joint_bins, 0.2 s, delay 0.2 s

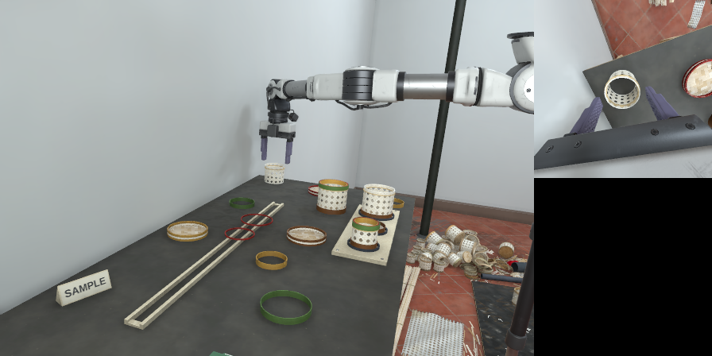R joints -5 87 94 47 89 85 53, 890 -216 80, 0 0 -100, -100 9 0, 76. Torso joints 615. Base. Camera 434 1045 357, 35 -90 -25, -93 -37 5

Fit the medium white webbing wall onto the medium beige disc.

129 126 129 126 129 126 129 176 128 128 128 128
